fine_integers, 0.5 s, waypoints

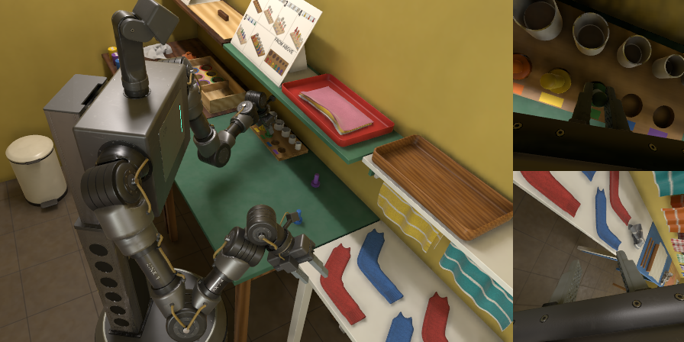R 549 -251 270, 69 -6 -72, 72 -6 69, 50. L 364 667 49, 31 28 -91, 67 -74 0, 17. Base. Camera 435 -893 1155, -6 75 -66, 99 12 5
54873,-25079,27031,18392,16805,6771,5038,36394,66746,4922,-27291,-10478,-6035,1711,0,0,0

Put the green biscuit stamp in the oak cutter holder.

54857,-25082,27039,18394,16804,6775,5038,36333,66670,4358,-27272,-10469,-6063,3411,-6,0,-2
